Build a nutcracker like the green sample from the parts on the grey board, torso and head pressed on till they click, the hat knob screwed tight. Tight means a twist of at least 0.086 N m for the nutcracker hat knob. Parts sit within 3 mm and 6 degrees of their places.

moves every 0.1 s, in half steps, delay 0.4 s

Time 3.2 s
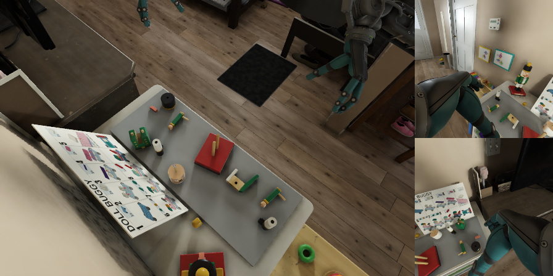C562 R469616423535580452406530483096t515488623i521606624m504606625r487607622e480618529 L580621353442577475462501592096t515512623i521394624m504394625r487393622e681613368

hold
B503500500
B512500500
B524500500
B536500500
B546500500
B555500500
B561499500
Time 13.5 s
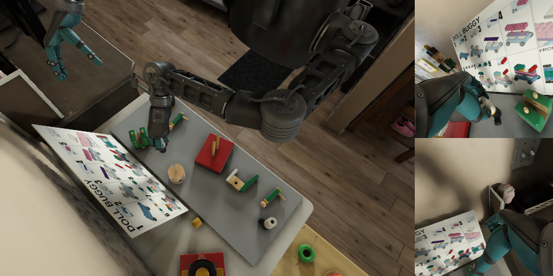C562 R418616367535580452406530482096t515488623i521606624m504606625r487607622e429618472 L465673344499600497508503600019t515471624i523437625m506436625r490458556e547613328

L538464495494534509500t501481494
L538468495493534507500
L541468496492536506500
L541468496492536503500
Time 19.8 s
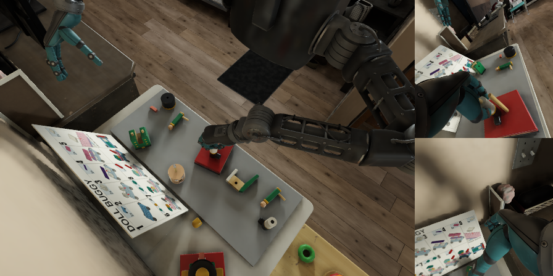C562 R418616367535580452406530482096t515488623i521606624m504606625r487607622e429618472 L510675340497600499598503479019t515470624i523437625m506436625r490457556e620612308

Lt500502500i500498500m500498500
Lt500504500i500496500m500496500
Lt500505500i500493500m500493500r500501502
Lt500505500i500494500r500501505
Lt500503500r500502506
Lt500501500m501499500r500501506
Lr500501505
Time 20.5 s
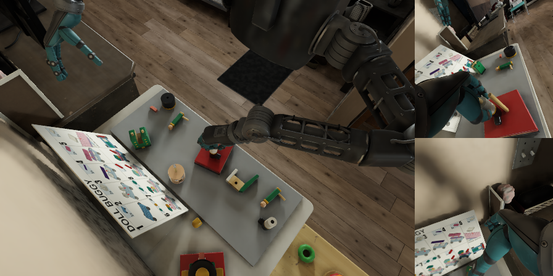C562 R418616367535580452406530482096t515488623i521606624m504606625r487607622e429618472 L510675340497600499598503479026t515474624i523434625m506433625r490457556e620612308

hold
hold
L494494492501492502500t500503500i500497500m500497500
L487488482501484502500e494490499
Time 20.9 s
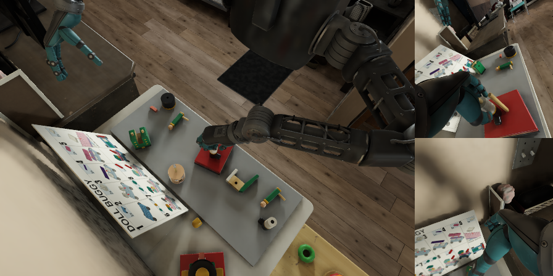C562 R418616367535580452406530482096t515488623i521606624m504606625r487607622e429618472 L510675340497600499598503479034t515478624i524429625m506429625r490460563e620612308

L485484471500478500500
L484480463500474500500
L485478457500468500500
L488476452500464503500
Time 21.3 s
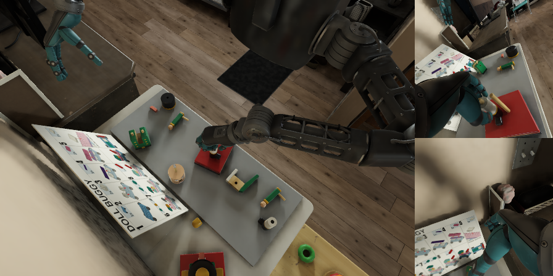C562 R418616367535580452406530482096t515488623i521606624m504606625r487607622e429618472 L509674339496600500598504483037t515479624i524427625m507427625r490460566e620612308

L495480450497464507500
L499482450496466508500
L505484451494466509500
L507484451492466513500
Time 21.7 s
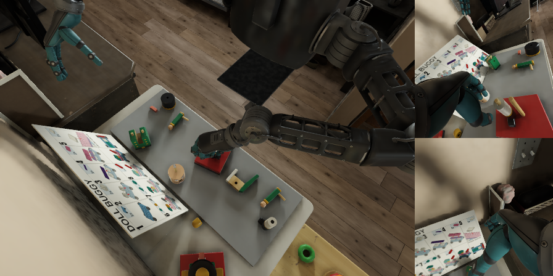C562 R418616367535581452406530482096t515488623i521606624m504606625r487607622e429618472 L506670331497600499600503504040t515481624i524426625m507426625r490460566e618610308

L512486450493466515500
L516488450493466515500e525502507
L519490450494466512500
L522490451494466512500
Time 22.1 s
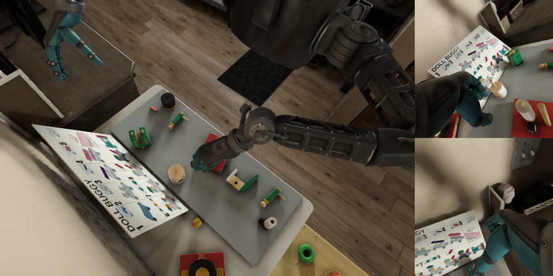C562 R418616367535580452406530482096t515488623i521606624m504606625r487607622e429618472 L506666320491599494595510529040t515481624i524426625m507426625r490460566e621610309

L523492450496466512500
L528496449498466511500
L531496449500466507500
L533496450502464506500
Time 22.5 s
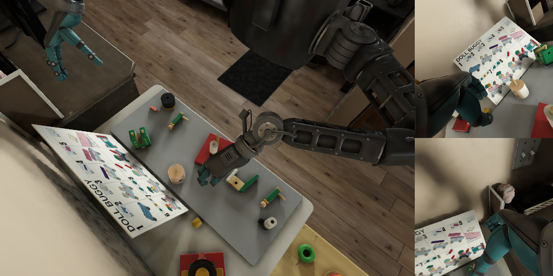C562 R418616367535580452406530482096t515488623i521606624m504606625r487607622e429618472 L509664309484598486584521551040t515481624i524426625m507426625r490460566e626611310

L536498453504464502500
L537500455506464501500
L539500458509464499500e506492501
L539502461510466498500e503492500
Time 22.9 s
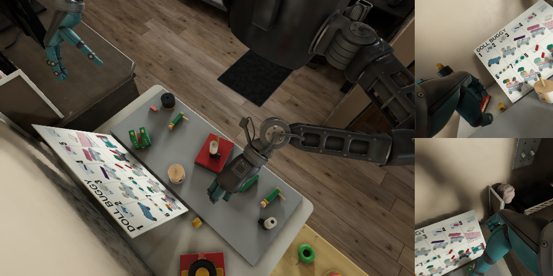C562 R418616367535580452406530482096t515488623i521606624m504606625r487607622e429618472 L515662298481596481566527570040t515481624i524426625m507426625r490460566e631613311

L539504465512466496500e500496500
L540508467513466494500e499500498
L541506471513468494500e499496498
L540508477513468494500e499496498
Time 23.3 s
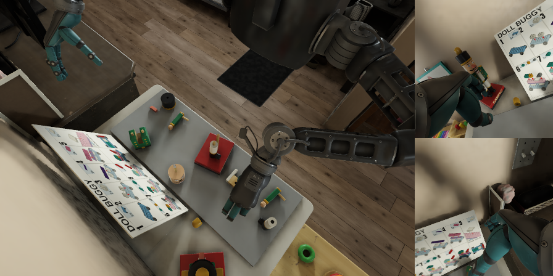C562 R418616367535580452406530482096t515488623i521606624m504606625r487607622e429618472 L523662288486597482545523586040t515481624i524426625m507426625r490460566e633613312

L541510481513466494500e499498498
L543514485513466494500e498500497
L544514489511466495500
L546514492508466494500
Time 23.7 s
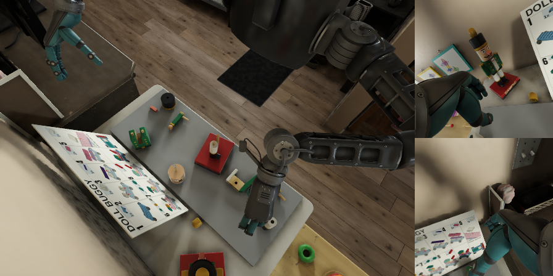C562 R418616367535580452406530482096t515488623i521606624m504606625r487607622e429618472 L532664282493599489523513596040t515481624i524426625m507426625r490460566e633612312

L540516499505468497500
L537516504502472499500
L531514505500476500500
L523510506500482500500
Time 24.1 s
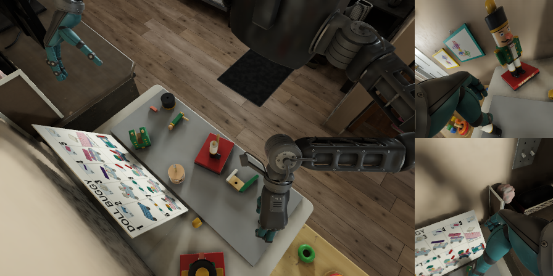C562 R418616367535580452406530482096t515488623i521606624m504606625r487607622e429618472 L542667279499600496499504600040t515481624i524426625m507426625r490460566e633612312

L517508507500486500500
L513508505499488498500
L507506503
L503502500
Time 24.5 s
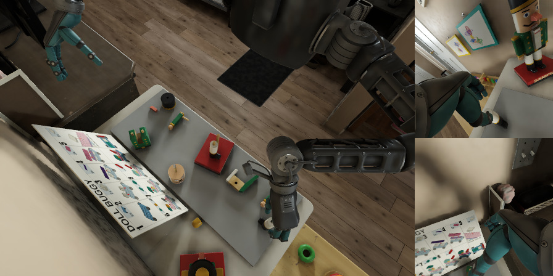C562 R418616367535580452406530482096t515488623i521606624m504606625r487607622e429618472 L549670280500600497479503598040t515481624i524426625m507426625r490460566e634613313

hold
hold
hold
L501512502
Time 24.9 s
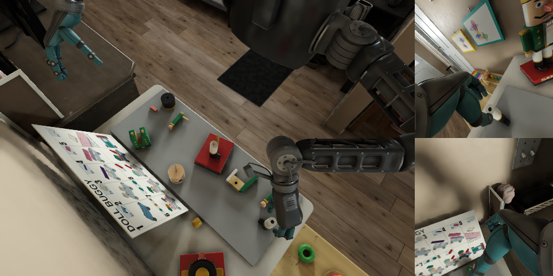C562 R418616367535580452406530482096t515488623i521606624m504606625r487607622e429618472 L552671281501600497472503596040t515481624i524426625m507426625r490460566e635613313

L501526502500502500500
L503536500
L502536499
L500532500
L500524500
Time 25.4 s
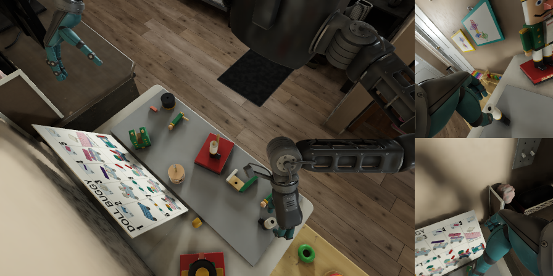C562 R418616367535580452406530482096t515488623i521606624m504606625r487607622e429618472 L552673281501600497473503596040t515481624i524426625m507426625r490460566e635614313

L500520500
L500514500
L500508500
hold
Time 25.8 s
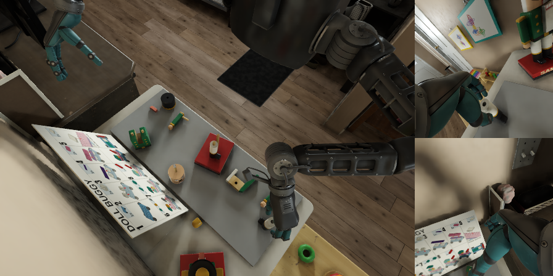C562 R418616367535580452406530482096t515488623i521606624m504606625r487607622e429618472 L552680281501600497473503596040t515481624i524426625m507426625r490460566e635616313

hold
Lt500495500i500504500m500505500
hold
Lt500495500i500504500m500505500
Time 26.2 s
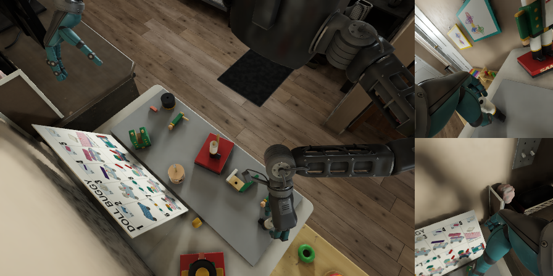C562 R418616367535580452406530482096t515488623i521606624m504606625r487607622e429618472 L552682281501600497473503596040t515481624i524426625m507426625r490460566e634617313

Lt500496500i500504500m500505500
Li500504500m500505500
Lt500497500i500504500m500505500
Lt500497500i500504500m500505500
Lt500501500i500504500m500501500
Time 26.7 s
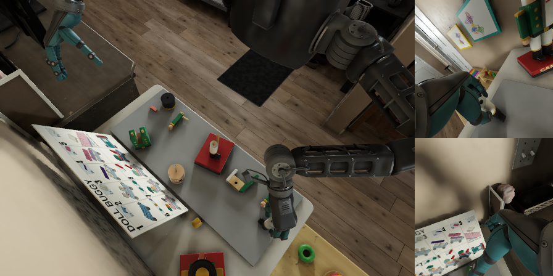C562 R418616367535580452406530482096t515488623i521606624m504606625r487607622e429618472 L552682281501600497473503596031t515476624i524430625m507431625r490460566e634617313

Li500504500m500499500
Lt500496499i500501500m500503499
Lt501487497i499503499m499507498r500500498
Lt501486497r500500497
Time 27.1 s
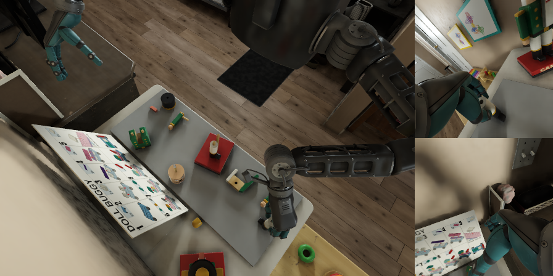C562 R418616367535580452406530482096t515488623i521606624m504606625r487607622e429618472 L552682281501600497473503596023t515474624i524435625m507436626r490460566e634617313

Lt501486496i499505498m500507497r500500497
Lt501486496i499506498m500508497r500500497
Lt500486496i499507498r500500497
Lt500485496r500500497
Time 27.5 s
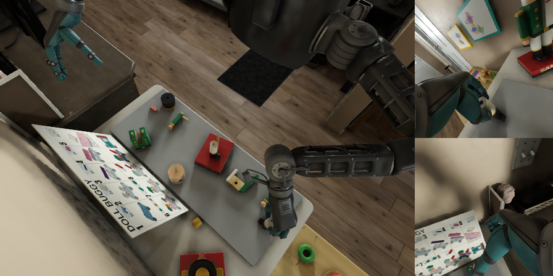C562 R418616367535580452406530482096t515488623i521606624m504606625r487607622e429618472 L552682281501600497473503596022t515473624i524436625m506437625r490460565e634617313

Lm500509496r500500497
L500500500502502499500t500484496i499507498r500499497
L494496499502506499500i499508498e499492498
L489492498500510500500t500483495e499490498
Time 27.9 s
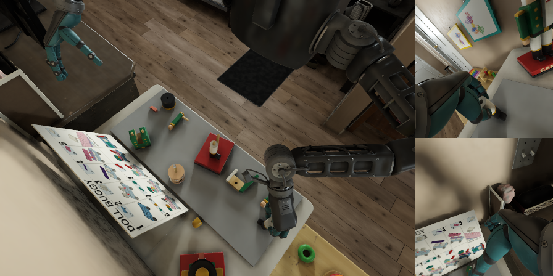C562 R418616367535580452406530482096t515488623i521606624m504606625r487607622e429618472 L552682281501600497473503596020t516471624i523436625m506437625r490460561e634617313

L483488497500514500500r500499499
L480486499500520500500m500510496
L473480499500526500500t500482494r500499499
L468476500502530499500i499508497r499499499
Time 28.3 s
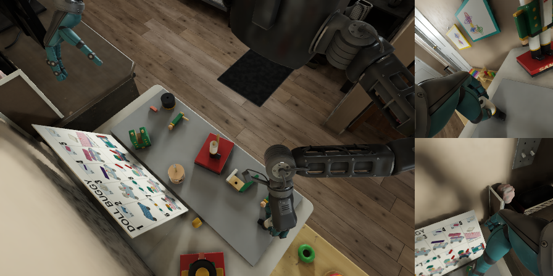C562 R418616367535580452406530482096t515488623i521606624m504606625r487607622e429618472 L552682281502600498475503597020t516472624i523437625m506437625r490459557e634616313

L463474504501532502500t500481494m499510496
L463474506498536501500
L464474511497536502500t500480494m499511496
L463472514495536503500i498509498
